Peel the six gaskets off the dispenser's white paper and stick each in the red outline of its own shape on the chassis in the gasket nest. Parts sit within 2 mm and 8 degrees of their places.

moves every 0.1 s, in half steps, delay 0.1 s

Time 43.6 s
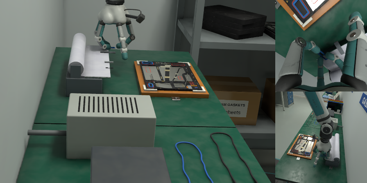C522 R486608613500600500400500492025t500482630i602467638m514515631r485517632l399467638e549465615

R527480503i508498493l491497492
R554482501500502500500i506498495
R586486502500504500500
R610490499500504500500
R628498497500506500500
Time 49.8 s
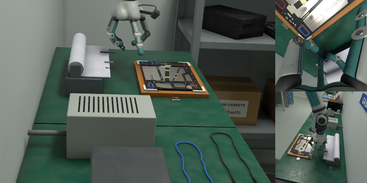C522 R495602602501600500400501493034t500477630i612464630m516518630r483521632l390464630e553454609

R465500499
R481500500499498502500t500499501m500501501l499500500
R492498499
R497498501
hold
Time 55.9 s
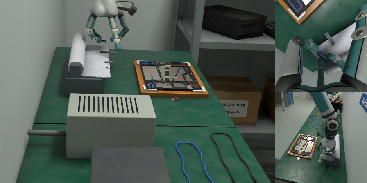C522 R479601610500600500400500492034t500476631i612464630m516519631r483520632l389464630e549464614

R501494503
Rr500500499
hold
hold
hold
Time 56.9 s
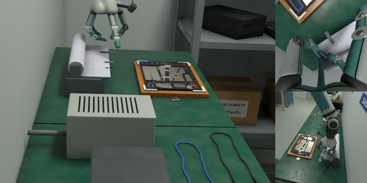C522 R479600610500600500400500492031t500476631i612464630m516519631r488518633l389464630e550463614

Rr504493501
Rr501491501
Rr500490500
Rr499490500
Rr501491500
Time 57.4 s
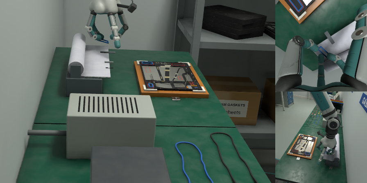C522 R479600610500600500400500492024t500476631i612464630m516519631r493509635l389464630e550463614

Rr504493500
Rr508496500
Rr512499499
Rr514500498
Rr511503500
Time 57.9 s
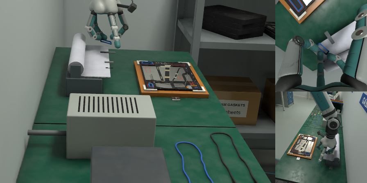C522 R479600610500600500400500492017t500476631i612464630m516519631r499500636l389464630e550463614

Rr503506504
Rr490509509
Rr481506511
Rr480507510
Rr485505507
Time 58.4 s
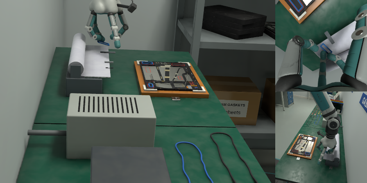C522 R479600610500600500400500492022t500476631i612464630m516519631r500508643l389464630e550463614

Rr497502502
Rr504499499
Rr507498498
Rr510497496
Rr510497495
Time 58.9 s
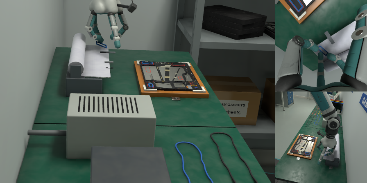C522 R479600610500600500400500492026t500476631i612464630m516519631r491511648l389464630e550463614

Rr508497496
Rr502498498
Rr494500502
Rr486502505
Rr481505506
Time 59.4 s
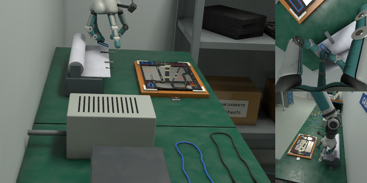C522 R479600610500600500400500492022t500476631i612464630m516519631r499507643l389464630e550463614

Rr481507506
Rr492506503
Rr505504501
Rr515499497
Rr518495495
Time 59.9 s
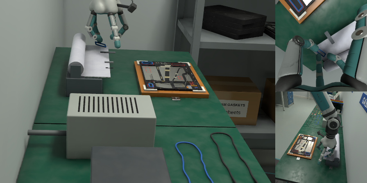C522 R479600610500600500400500492033t500476631i612464630m516519631r481514650l389464630e550463614

Rr518492492
Rr515490490
Rr508490492
Rr497493497
Rr485500505
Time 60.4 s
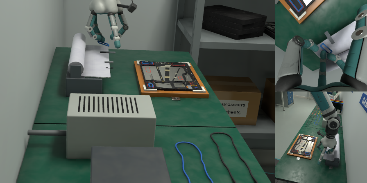C522 R479600610500600500400500492021t500476631i612464630m516519631r505505640l389464630e550463614

Rr480506509
Rr479507508
Rr489510507
Rr503505502
Rr514504498
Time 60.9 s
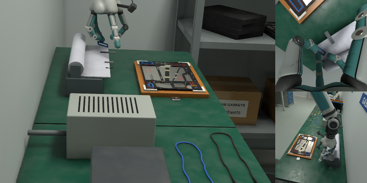C522 R479600610500600500400500492030t500476631i612464630m516519631r482508648l389464630e550463614

Rr516500495
Rr517498493
Rr513496493
Rr506494495
Rr494494500
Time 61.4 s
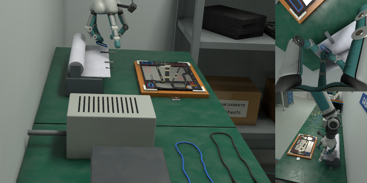C522 R479600610500600500400500492024t500476631i612464630m516519631r503511643l389464630e550463614

Rr486499505
Rr481504508
Rr479507508
Rr484508506
Rr501502500
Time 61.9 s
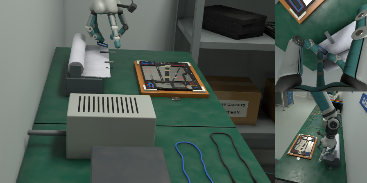C522 R479600610500600500400500492028t500476631i612464630m516519631r486509648l389464630e550463614

Rr513499497
Rr514497496
Rr516495494
Rr514495493
Rr511495493
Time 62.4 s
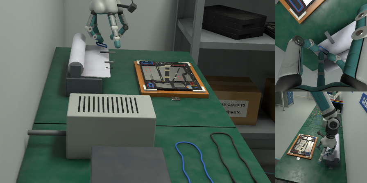C522 R479600610500600500400500492025t500476631i612464630m516519631r494510647l389464630e550463614

Rr502497497
Rr491500502
Rr481504507
Rr479507508
Rr479507507
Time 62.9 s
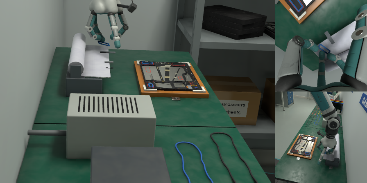C522 R479600610500600500400500492022t500476631i612464630m516519631r495507644l389464630e550463614

Rr496504503
Rr508500499
Rr516497496
Rr520494492
Rr520493491
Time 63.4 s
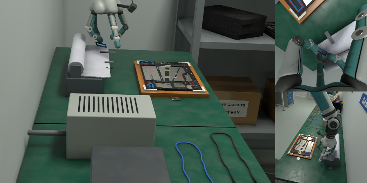C522 R479600610500600500400500492028t500476631i612464630m516519631r488512649l389464630e550463614

Rr517494491
Rr507496496
Rr492500503
Rr481505509
Rr480507510
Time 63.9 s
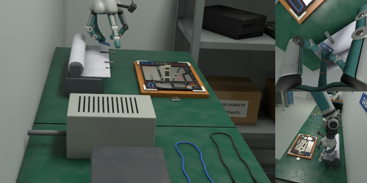C522 R479600610500600500400500492022t500476631i612464630m516519631r506505640l389464630e550463614

Rr479507508
Rr494504502
Rr504500498
Rr512499496
Rr516497494
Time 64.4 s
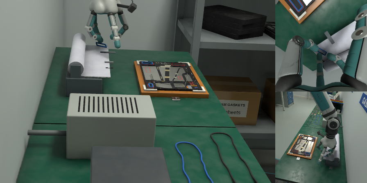C522 R479600610500600500400500492029t500476631i612464630m516519631r486512649l389464630e550463614

Rr515496493
Rr511495493
Rr502496497
Rr491498503
Rr482503508
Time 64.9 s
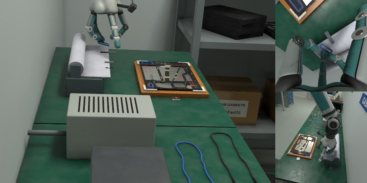C522 R479600610500600500400500492022t500476631i612464630m516519631r504507641l389464630e550463614

Rr479507508
Rr480508507
Rr498503502
Rr511500498
Rr517497495
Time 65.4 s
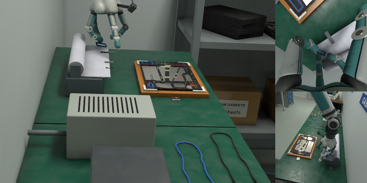C522 R479600610500600500400500492032t500476631i612464630m516519631r480513651l389464630e550463614

Rr517496493
Rr514495493
Rr509495494
Rr500496498
Rr489498503
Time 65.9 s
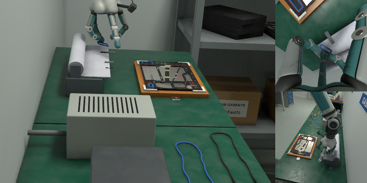C522 R479600610500600500400500492022t500476631i612464630m516519631r503508642l389464630e550463614

Rr481504507
Rr479507508
Rr480508507
Rr494506503
Rr508500499
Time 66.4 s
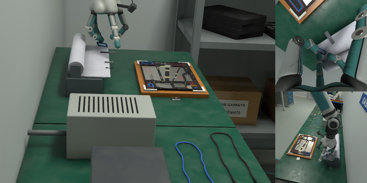C522 R479600610500600500400500492031t500476631i612464630m516519631r481511649l389464630e550463614

Rr518497495
Rr521493492
Rr520493491
Rr516493490
Rr507496495
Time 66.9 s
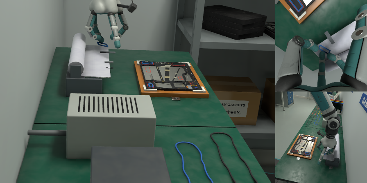C522 R479600610500600500400500492022t500476631i612464630m516519631r500508644l389464630e550463614

Rr493500502
Rr481506510
Rr480507510
Rr479507508
Rr493503503
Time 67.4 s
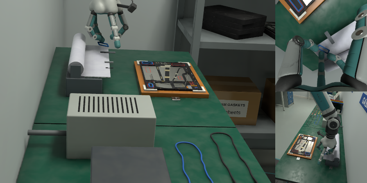C522 R479600610500600500400500492024t500476631i612464630m516519631r493509647l389464630e550463614

Rr504501499
Rr514499495
Rr517498494
Rr517497492
Rr511495494
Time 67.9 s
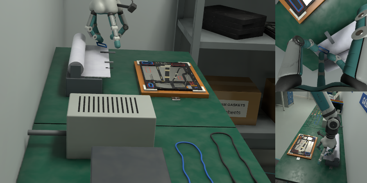C522 R479600610500600500400500492025t500476631i612464630m516519631r496511646l389464630e550463614

Rr502495497
Rr488496503
Rr482503508
Rr479507509
Rr479508507
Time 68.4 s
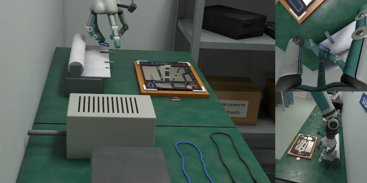C522 R479600610500600500400500492022t500476631i612464630m516519631r495506644l389464630e550463614

Rr496504502
Rr508500498
Rr518497495
Rr520494492
Rr520494490
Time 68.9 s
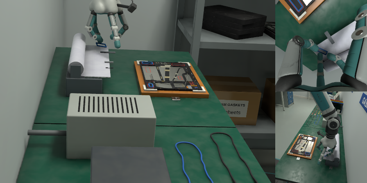C522 R479600610500600500400500492027t500476631i612464630m516519631r490512648l389464630e550463614

Rr514494491
Rr502496497
Rr486500505
Rr480507510
Rr479507509
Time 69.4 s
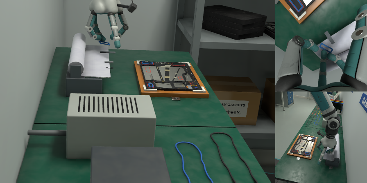C522 R479600610500600500400500492021t500476631i612464630m516519631r504505640l389464630e550463614

Rr482508507
Rr498502501
Rr509499498
Rr517497495
Rr519495492
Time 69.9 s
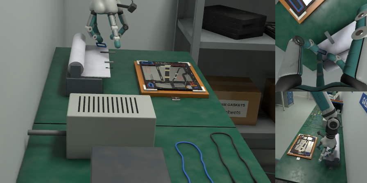C522 R479600610500600500400500492029t500476631i612464630m516519631r486512649l389464630e550463614

Rr516494491
Rr509494493
Rr496497499
Rr484501506
Rr480507510
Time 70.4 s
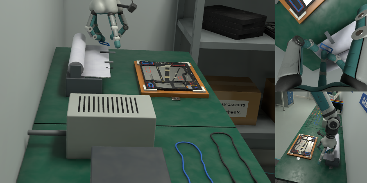C522 R479600610500600500400500492022t500476631i612464630m516519631r505505640l389464630e550463614

Rr479507508
Rr489506505
Rr502501500
Rr514500497
Rr520495493
